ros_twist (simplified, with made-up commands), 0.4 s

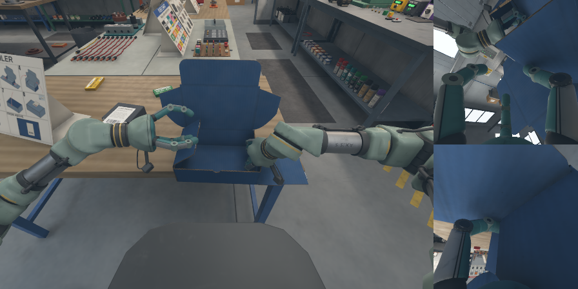R 505 -120 7, 50 16 -85, 2 98 19, 0, tips 0 -11 130, 3 4 132, -7 4 132. L 464 74 169, 25 -96 -14, 34 22 -92, 71, tips 0 43 147, 38 -22 147, -38 -22 146. Base. Head 0 46. Camera 103 1 491, 69 0 -72, 0 -100 0

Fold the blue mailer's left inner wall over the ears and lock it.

right_twist: {linear: {x: 0.000, y: -0.001, z: 0.000}, angular: {x: 0.00, y: 0.00, z: 0.00}}
right_gripper: {position: 0.005}
right_thumb: {thumb_x: 0.000, thumb_y: 0.000, thumb_z: 0.000}
right_index: {index_x: 0.000, index_y: 0.000, index_z: 0.000}
right_middle: {middle_x: 0.000, middle_y: 0.000, middle_z: 0.000}
left_twist: {linear: {x: 0.008, y: 0.046, z: -0.016}, angular: {x: -0.05, y: 0.08, z: -0.02}}
left_gripper: {position: 0.049}
left_thumb: {thumb_x: 0.000, thumb_y: -0.034, thumb_z: -0.029}
left_index: {index_x: -0.022, index_y: 0.013, index_z: -0.025}
left_middle: {middle_x: 0.025, middle_y: 0.014, middle_z: -0.025}
cmd_vel: {linear: {x: 0.000, y: 0.000}, angular: {z: 0.000}}
head: {pan: 0.00, tilt: 0.00}
